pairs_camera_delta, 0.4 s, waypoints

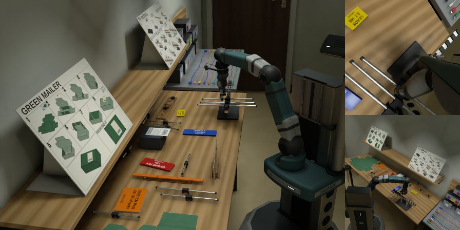R 273 -94 2113, 1 96 -27, 22 26 94, 0, tips 14 38 125, 16 56 126, 7 45 63. Base. Camera 1025, -7 -89 -45

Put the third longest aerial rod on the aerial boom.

position x=+1 y=+1 z=+2 rotation rx=+0.0 ry=+0.0 rz=+0.0 thumb thumb_x=+1 thumb_y=+9 thumb_z=-3 index index_x=+1 index_y=-8 index_z=-3 middle middle_x=+0 middle_y=+0 middle_z=+0
